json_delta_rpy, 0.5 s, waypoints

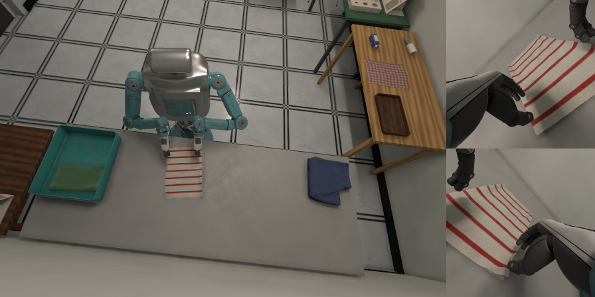R 380 -96 862, 1 0 -100, 100 0 1, 39, tips 15 20 124, 21 74 125, 4 74 125. L 382 100 862, 0 0 -100, -100 0 0, 39, tips 15 -20 124, 21 -74 125, 4 -74 125. Base. Camera 927 160 2195, -38 8 -92, 6 100 6

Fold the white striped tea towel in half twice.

{"right": {"position": {"x": -10.8, "y": 4.6, "z": -22.4}, "rotation": {"roll": 0.0, "pitch": -0.5, "yaw": 0.0}, "grip": 0.38, "thumb": {"thumb_x": 0.1, "thumb_y": 1.2, "thumb_z": 0.0}, "index": {"index_x": 0.0, "index_y": -0.9, "index_z": 0.0}, "middle": {"middle_x": 0.0, "middle_y": -1.5, "middle_z": 0.0}}, "left": {"position": {"x": -13.7, "y": -0.1, "z": -22.3}, "rotation": {"roll": 0.0, "pitch": -1.2, "yaw": -0.3}, "grip": 0.37, "thumb": {"thumb_x": 0.1, "thumb_y": -1.4, "thumb_z": 0.0}, "index": {"index_x": 0.0, "index_y": 2.0, "index_z": 0.0}, "middle": {"middle_x": 0.0, "middle_y": 2.0, "middle_z": 0.0}}, "base": {"forward": 0.2, "left": -0.1, "turn_left": 0.0}}
